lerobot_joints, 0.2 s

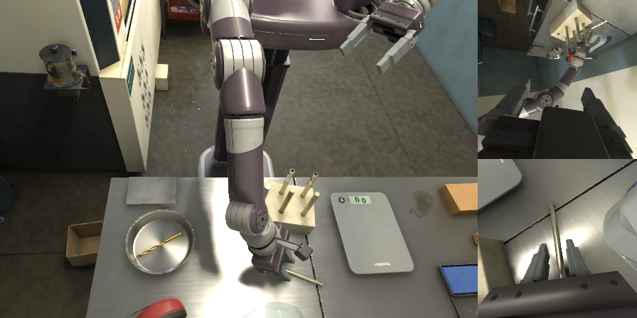R joints -6 103 -15 47 51 39 80, 638 -23 23, 22 51 -83, 92 -39 0, 32. L joints 34 -17 35 145 80 55 1, 289 127 350, 48 -65 -59, 88 40 27, 94. Torso joints 897. Camera 829 -239 730, -57 15 -81, 8 99 13
{"right_j1.pos": -5.5, "right_j2.pos": 103.2, "right_j3.pos": -15.1, "right_j4.pos": 46.7, "right_j5.pos": 50.6, "right_j6.pos": 39.4, "right_j7.pos": 80.2, "right_grip.pos": 34, "left_j1.pos": 34.4, "left_j2.pos": -16.7, "left_j3.pos": 35.2, "left_j4.pos": 145.2, "left_j5.pos": 80.0, "left_j6.pos": 55.1, "left_j7.pos": 0.6, "left_grip.pos": 100, "t1.pos": 897.4}

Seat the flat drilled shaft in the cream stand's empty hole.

{"right_j1.pos": -5.5, "right_j2.pos": 104.5, "right_j3.pos": -15.1, "right_j4.pos": 44.8, "right_j5.pos": 50.2, "right_j6.pos": 39.7, "right_j7.pos": 80.8, "right_grip.pos": 34, "left_j1.pos": 34.4, "left_j2.pos": -16.7, "left_j3.pos": 35.2, "left_j4.pos": 145.2, "left_j5.pos": 80.0, "left_j6.pos": 55.1, "left_j7.pos": 0.6, "left_grip.pos": 100, "t1.pos": 897.4}
